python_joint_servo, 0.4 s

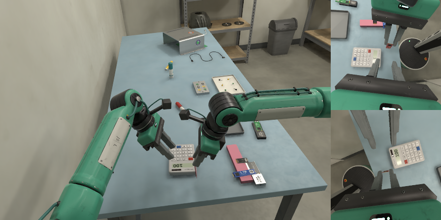R joints 50 65 -58 127 68 -76 16, 496 -261 120, 26 23 -94, 66 -75 0, 21. L joints 67 -11 -60 57 -97 97 -77, 564 -212 146, -40 -34 -85, -65 76 1, 36. Torso joints 691. Camera 161 102 682, 64 -49 -59, -66 -75 -8
right.servo_j([0.869, 1.128, -1.014, 2.212, 1.195, -1.321, 0.271])
right.gripper.move(0.021)
left.servo_j([1.164, -0.189, -1.055, 0.991, -1.689, 1.689, -1.338])
left.gripper.move(0.036)
torso.move(0.691)

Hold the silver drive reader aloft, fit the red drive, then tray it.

right.servo_j([0.908, 1.134, -0.984, 2.209, 1.270, -1.335, 0.193])
right.gripper.move(0.000)
left.servo_j([1.104, -0.165, -0.945, 0.959, -1.575, 1.655, -1.338])
